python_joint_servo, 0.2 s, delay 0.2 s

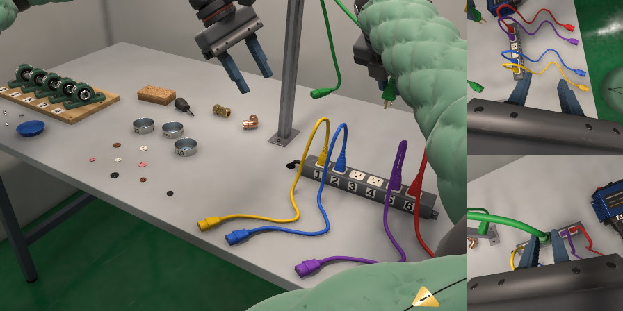R joints 101 10 -89 76 77 -68 43, 950 201 276, 50 25 -83, 45 -90 0, 21. L joints 118 68 -101 122 101 -64 -25, 694 278 299, 39 -39 -84, -92 -24 -31, 46. Torso joints 557. Camera 383 -368 606, 32 77 -56, 92 -38 1
right.servo_j([1.758, 0.171, -1.560, 1.319, 1.337, -1.193, 0.757])
right.gripper.move(0.021)
left.servo_j([2.054, 1.190, -1.765, 2.129, 1.757, -1.119, -0.439])
left.gripper.move(0.046)
torso.move(0.557)

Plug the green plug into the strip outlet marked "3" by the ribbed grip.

right.servo_j([1.743, 0.178, -1.567, 1.304, 1.327, -1.188, 0.748])
right.gripper.move(0.000)
left.servo_j([2.053, 1.187, -1.765, 2.129, 1.756, -1.118, -0.437])
